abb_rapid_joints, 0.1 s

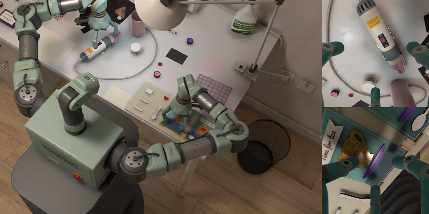R joints 90 44 -101 115 -117 100 40, 405 -197 38, -16 0 -99, -99 0 16, 58, tips 0 -37 146, 32 19 146, -32 18 146. L joints 90 46 -81 94 -132 122 81, 525 275 138, 0 0 -100, 26 97 0, 105, tips 0 61 147, 53 -30 147, -53 -30 146. Torso joints 255. Base. Camera -383 -464 1678, 43 19 -88, 53 -85 8
T_ROB_R: MoveAbsJ [89.6,43.8,-100.6,115.2,-117.2,99.8,39.8], vmax, fine, tool0;
T_ROB_R: g_MoveTo 58.0;
T_ROB_R: Set_thumb [0.0,-37.0,146.4];
T_ROB_R: Set_index [32.1,18.9,146.3];
T_ROB_R: Set_middle [-31.9,18.4,146.4];
T_ROB_L: MoveAbsJ [89.5,46.2,-80.6,94.4,-132.0,122.5,80.9], vmax, fine, tool0;
T_ROB_L: g_MoveTo 105.3;
T_ROB_L: Set_thumb [0.0,60.5,147.1];
T_ROB_L: Set_index [52.6,-30.2,146.6];
T_ROB_L: Set_middle [-52.7,-30.2,146.5];
Set_torso [255.5];
Set_base [0.0,0.0,0.0];

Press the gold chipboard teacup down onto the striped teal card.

T_ROB_R: MoveAbsJ [88.4,43.7,-100.9,114.9,-118.0,98.8,40.2], vmax, fine, tool0;
T_ROB_R: g_MoveTo 58.1;
T_ROB_R: Set_thumb [0.0,-36.3,146.3];
T_ROB_R: Set_index [32.2,19.0,146.3];
T_ROB_R: Set_middle [-32.1,17.9,146.1];
T_ROB_L: g_MoveTo 104.8;
T_ROB_L: Set_index [52.4,-29.9,146.7];
T_ROB_L: Set_middle [-52.3,-30.1,146.5];
